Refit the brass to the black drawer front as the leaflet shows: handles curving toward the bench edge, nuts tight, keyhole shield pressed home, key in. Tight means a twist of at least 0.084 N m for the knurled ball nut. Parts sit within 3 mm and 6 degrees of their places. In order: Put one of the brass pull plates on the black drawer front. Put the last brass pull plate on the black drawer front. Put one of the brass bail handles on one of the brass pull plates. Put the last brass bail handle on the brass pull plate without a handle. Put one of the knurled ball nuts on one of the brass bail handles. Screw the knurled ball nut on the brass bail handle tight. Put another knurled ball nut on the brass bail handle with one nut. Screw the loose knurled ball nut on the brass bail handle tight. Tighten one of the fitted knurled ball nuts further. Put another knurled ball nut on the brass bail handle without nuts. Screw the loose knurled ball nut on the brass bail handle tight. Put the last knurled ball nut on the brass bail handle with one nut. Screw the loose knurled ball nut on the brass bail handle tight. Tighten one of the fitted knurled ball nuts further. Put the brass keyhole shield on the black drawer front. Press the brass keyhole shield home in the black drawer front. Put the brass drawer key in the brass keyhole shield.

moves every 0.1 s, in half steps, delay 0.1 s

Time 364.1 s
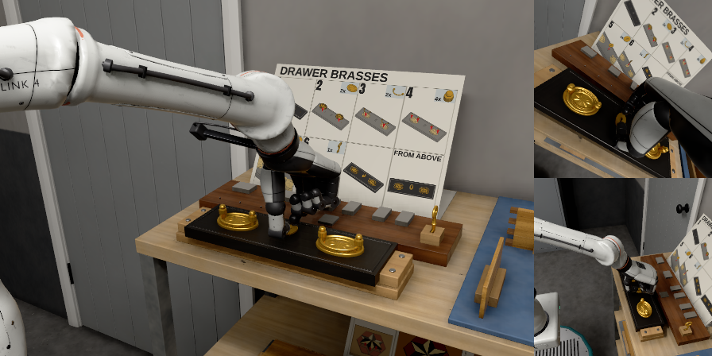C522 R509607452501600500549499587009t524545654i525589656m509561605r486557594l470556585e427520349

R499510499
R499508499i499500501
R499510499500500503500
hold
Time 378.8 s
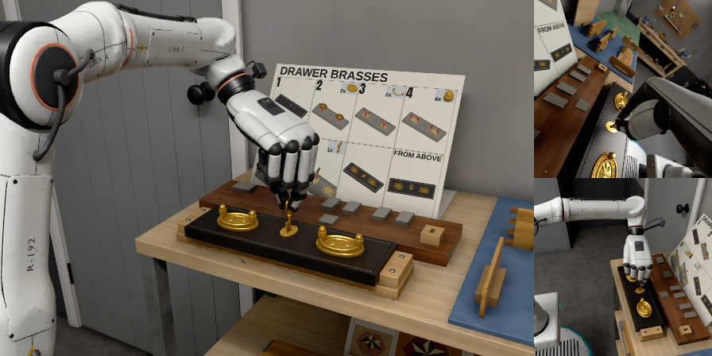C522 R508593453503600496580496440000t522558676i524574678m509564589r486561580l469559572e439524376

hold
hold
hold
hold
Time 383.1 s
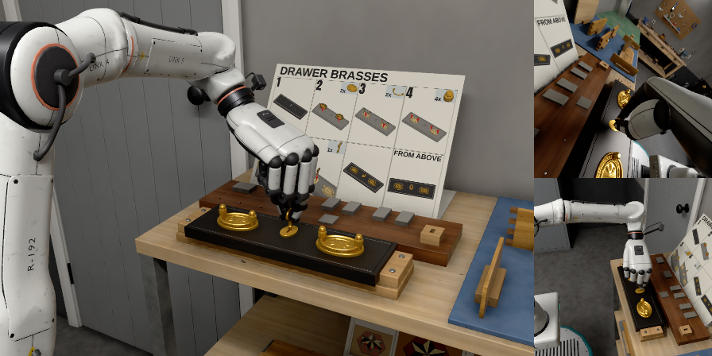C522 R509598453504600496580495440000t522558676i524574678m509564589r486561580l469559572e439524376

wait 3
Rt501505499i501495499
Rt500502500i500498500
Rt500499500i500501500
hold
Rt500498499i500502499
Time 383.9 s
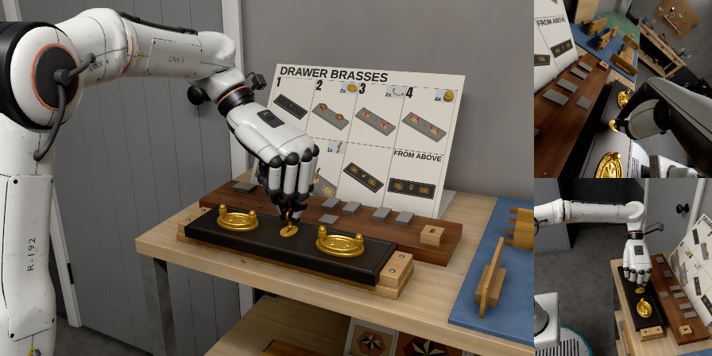C522 R509598453504600496580495440000t522557677i524575678m509564589r486561580l469559572e439524376

Rt500498500i499503500
Rt500495500i499506500m500500502r500499501l500499501
Rt500489500i498512500m500499507r500497504l501498505
Rt500490500m500499505r500498504l500498504
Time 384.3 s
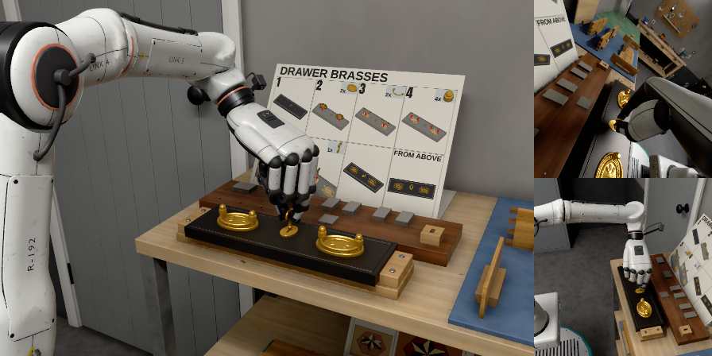C522 R509598453504600496580495440000t522553676i523579678m509564591r486560580l469558573e439524376

Rm500499509r500498509l501498508
Rm500501506
Ri500501501m500502505r500500505l501500504
Rm500500503r500500503l501500503
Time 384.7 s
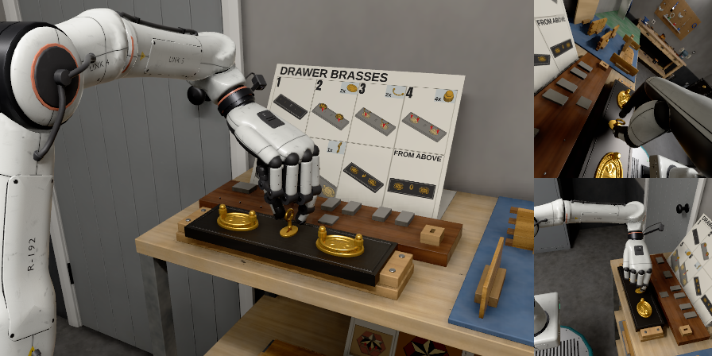C522 R509598453504600496580495440010t522545676i522589678m509563600r486558590l469556582e439524376

Rm500500502r500500503
Rm500499502
Rm500499502r500499502l500500501
hold
R500498500m500499502
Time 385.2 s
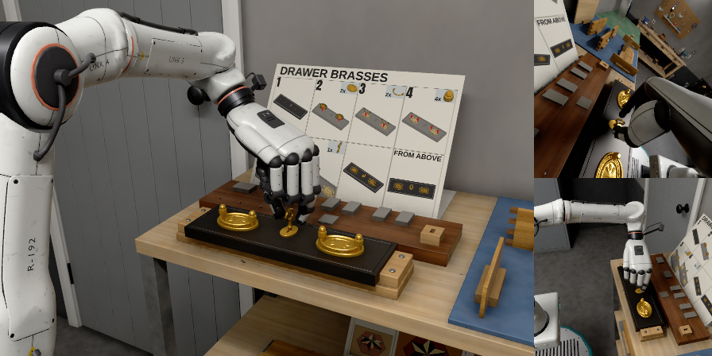C522 R509598453504600496580495440010t522544676i522589678m509562604r486557594l470556585e439524376

R500482500
R499464499t499498500i499502499
R488454492507498496500t499492500i499508499
R474454489516496491500t499487500i499513500
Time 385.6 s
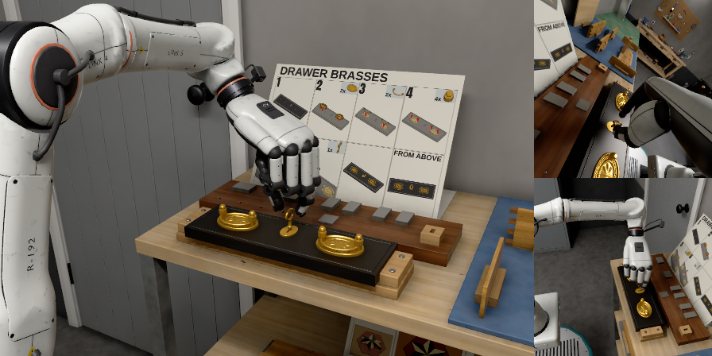C522 R508592453505600498580495440014t521541676i522591678m509562606r486557594l470556585e438523374

R461462487523494487500t500484500i500517500
R454474485529494484500t500483500i500517500
R448480485530494483500t500483500i500517500
R450480484530494483500t500485500i500514500
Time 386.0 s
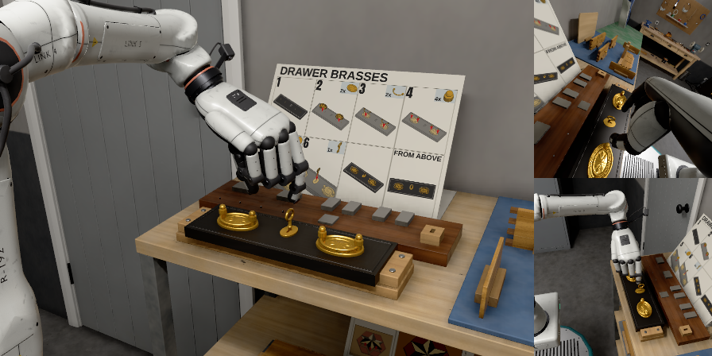C522 R499586451516597519582497443046t521520676i521614678m509562606r486557594l470556585e431520355

R450482484532492484500
R451484485532492484500
R452486487529494484500
R455486487527494486500
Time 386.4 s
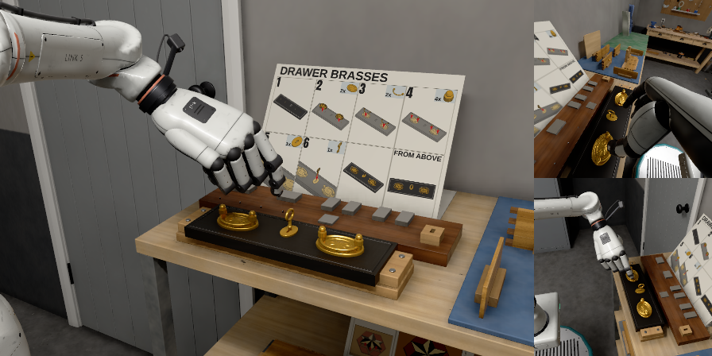C522 R488582450527587542585499447059t521511676i521622678m509562606r486557594l470556585e427521335

R465490489522494491500
R478494493514496495500
R490498498506498497500
hold
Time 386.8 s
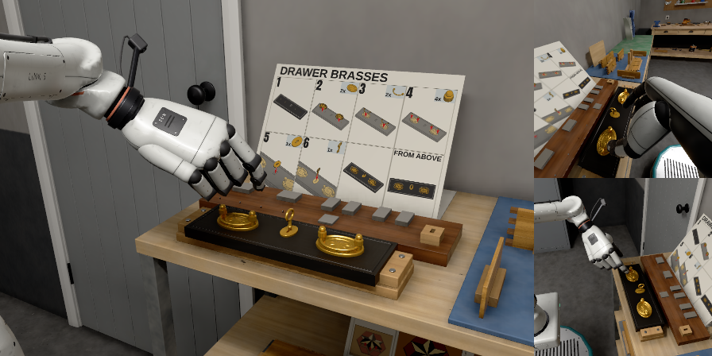C522 R483580449531579553587500450059t521511676i521622678m509562606r486557594l470556585e428523326

hold
hold
R501498499
hold
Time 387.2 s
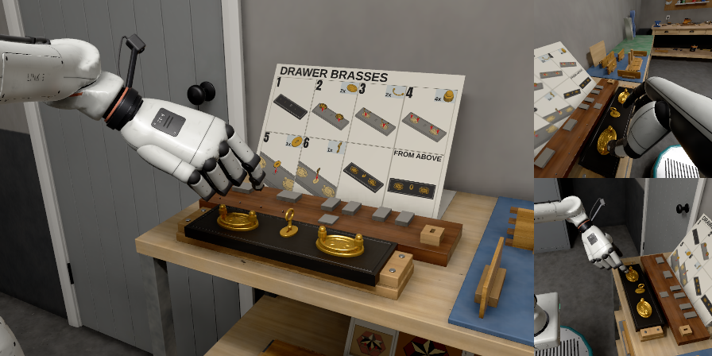C522 R483580449530579553587500450059t521511676i521622678m509562606r486557594l470556585e428523326

hold
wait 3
R501502501
hold
R501500499
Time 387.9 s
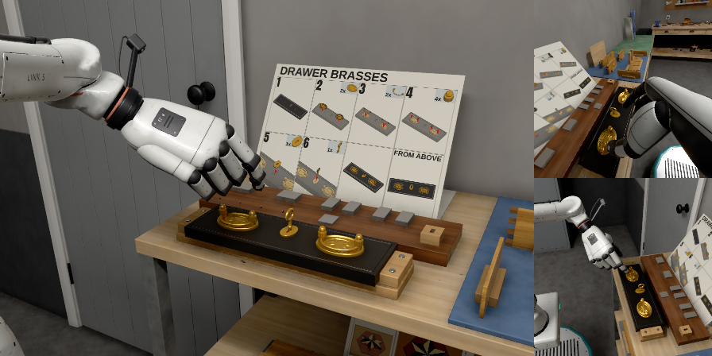C522 R483580449530579553587500450059t521511676i521622678m509562606r486557594l470556585e428523326

hold
hold
hold
hold
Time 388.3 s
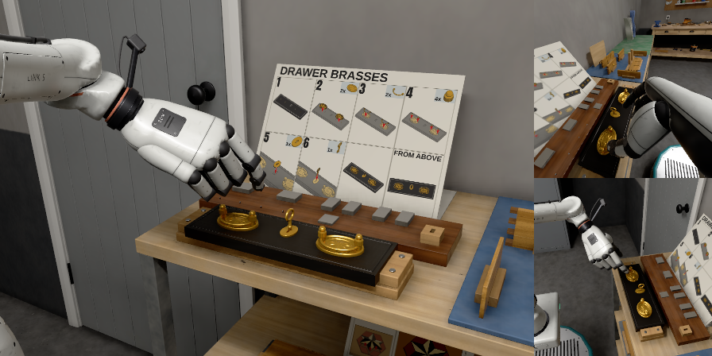C522 R483580449530579553587500450059t521511676i521622678m509562606r486557594l470556585e428523326

hold
hold
hold
hold
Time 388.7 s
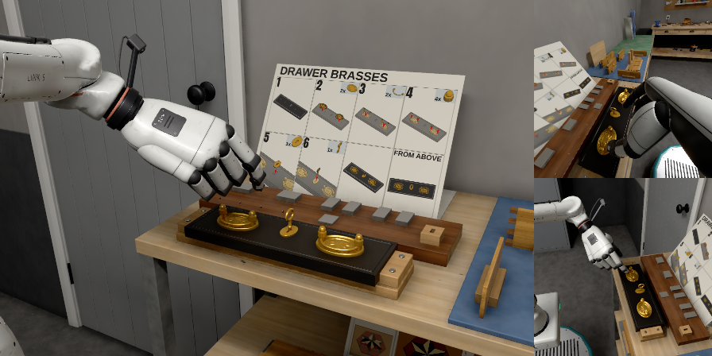C522 R483580449530579553587500450059t521511676i521622678m509562606r486557594l470556585e428523326

hold
hold
hold
hold
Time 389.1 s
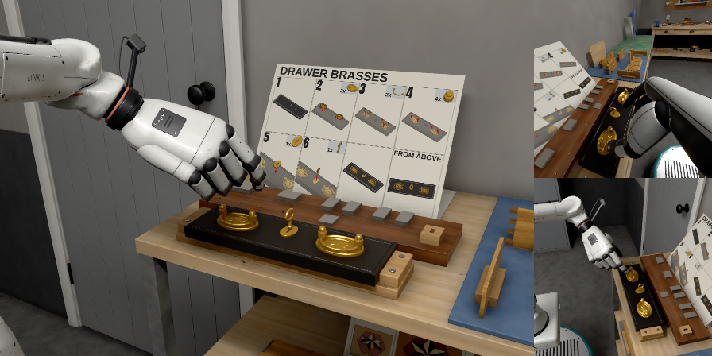C522 R483580449530579553587500450059t521511676i521622678m509562606r486557594l470556585e428523326

done
